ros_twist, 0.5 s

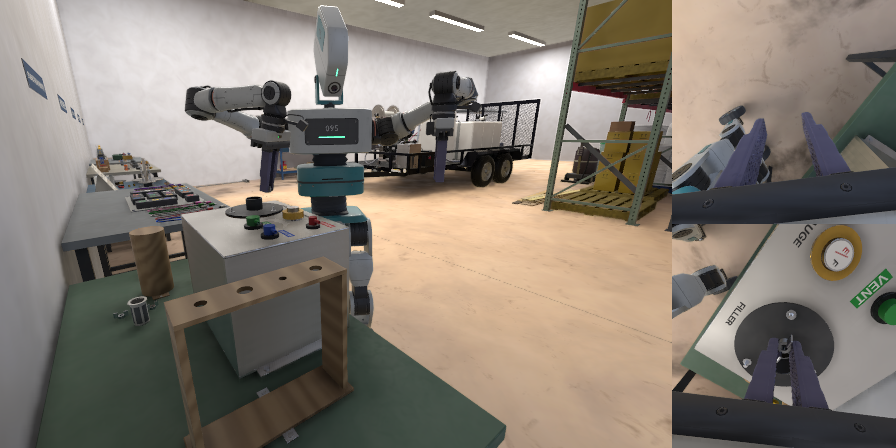R 430 -225 370, -10 -19 -98, 88 -47 0, 16. L 462 290 388, 0 0 -100, 95 -33 0, 47. Base. Camera 1362 -122 522, -95 10 -28, 11 99 -2

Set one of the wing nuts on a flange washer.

right_twist: {linear: {x: 0.025, y: 0.025, z: -0.046}, angular: {x: -0.01, y: 0.01, z: 0.14}}
right_gripper: {position: 0.000}
left_twist: {linear: {x: 0.000, y: 0.000, z: 0.000}, angular: {x: 0.00, y: 0.00, z: 0.00}}
left_gripper: {position: 0.047}
cmd_vel: {linear: {x: 0.000, y: 0.000}, angular: {z: 0.000}}
